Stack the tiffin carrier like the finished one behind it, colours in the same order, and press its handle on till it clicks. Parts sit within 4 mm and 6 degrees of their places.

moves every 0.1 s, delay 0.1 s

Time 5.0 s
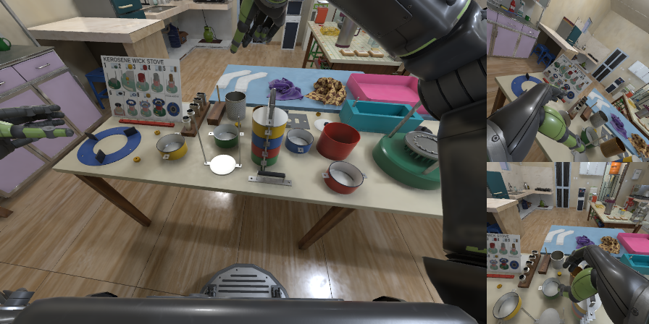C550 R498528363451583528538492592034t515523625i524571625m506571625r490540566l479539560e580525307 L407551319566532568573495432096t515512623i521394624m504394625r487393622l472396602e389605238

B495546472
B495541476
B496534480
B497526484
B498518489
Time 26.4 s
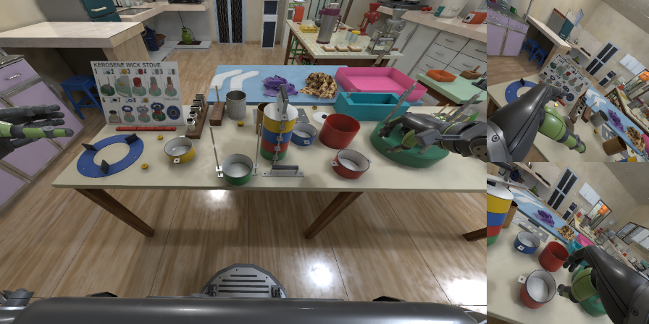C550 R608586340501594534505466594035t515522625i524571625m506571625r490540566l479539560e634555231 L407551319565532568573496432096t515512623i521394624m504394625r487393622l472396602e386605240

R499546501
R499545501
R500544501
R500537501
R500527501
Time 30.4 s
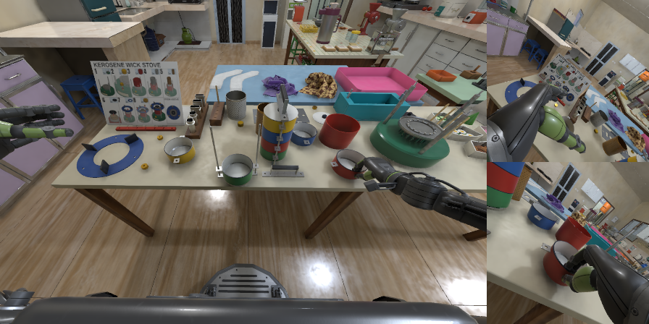C550 R608627341501594533505467594000t515543624i523554625m506554626r490540561l479540555e634555240 L407551319565532568573496432096t515512623i521394624m504394625r487393622l472396602e386605240

R500489500
hold
R500498500r500501498l500501498
hold
hold
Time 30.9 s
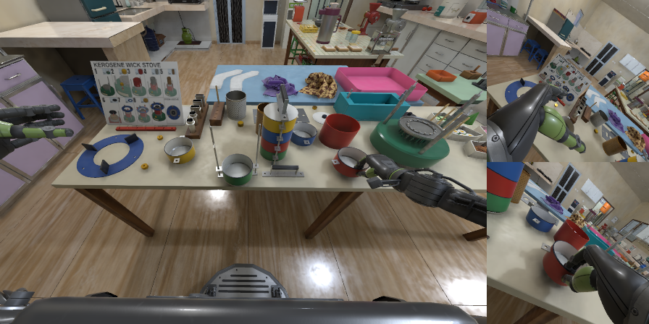C550 R608623341501594533505467594000t515543624i523554625m507554626r490541557l478541552e634555238 L407551319565532568573496432096t515512623i521394624m504394625r487393622l472396602e386605240

Rr499501499
R499496500
R499485500
R500471500
R500458499
R500449499
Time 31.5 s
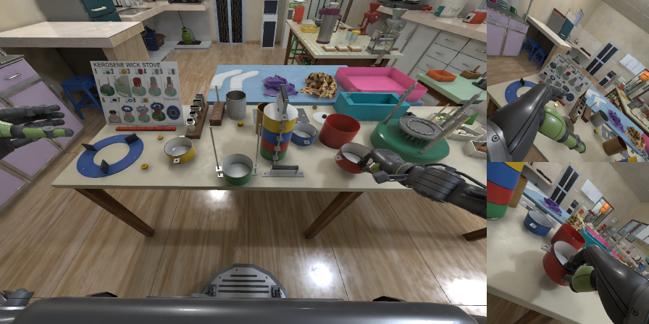C550 R608615341501594533505467594000t515543624i523554625m507554626r490542556l478541551e634555236 L407551319565532568573496432096t515512623i521394624m504394625r487393622l472396602e385605239

R499446499
R498445500e499501494
R496446500e499501500
R494446499e500499504
R489447499e500496510
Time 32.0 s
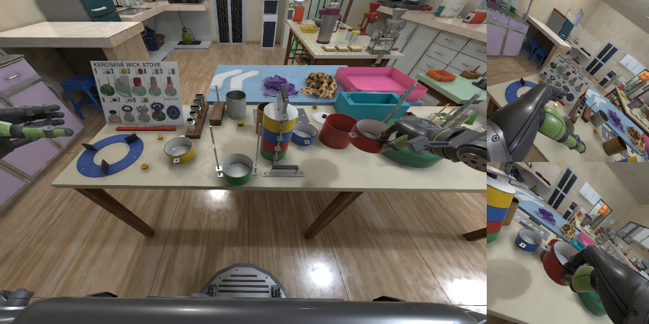C550 R607586341501594533505467594000t515543624i523554625m507554626r490542556l478541551e634555231 L407550319565532568573496432096t515512623i521394624m504394625r487393622l472396602e385605240

R484449499
R477452499
R471454498
R465459498500501499500
R460465498t508546467i494475486m497474482r500501500
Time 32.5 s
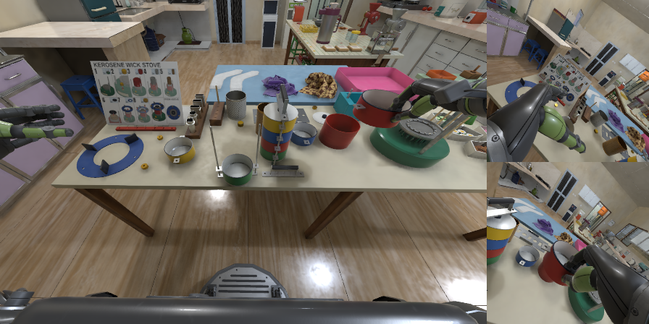C550 R596560340501594533506467594000t515543624i523554625m507554626r490542556l478541551e634550240 L407551319565532568573496432096t515512623i521394624m504394625r487393622l472396602e386605240

R455472497501501500500
R451478497e489474534
R449484497500501500500e486472536
R448489496e482471537
R447495496500501501500e478472537
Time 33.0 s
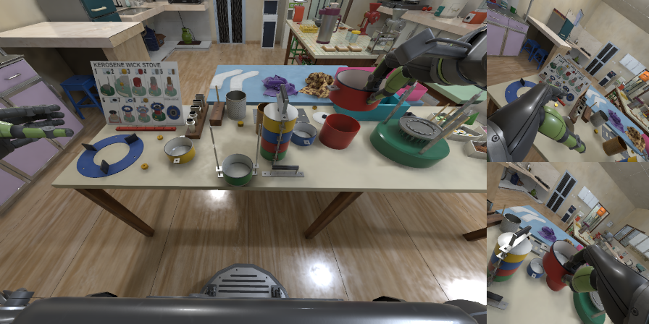C550 R570548338503594533507467594000t515543624i524554625m507554626r490543556l478542551e630538258 L407551319565532568573496432096t515512623i521394624m504394625r487393622l472396602e386605240

R447497497
R446499496
R446499496500501500500
R447499496e459473536
R447499496500501501500e455474532
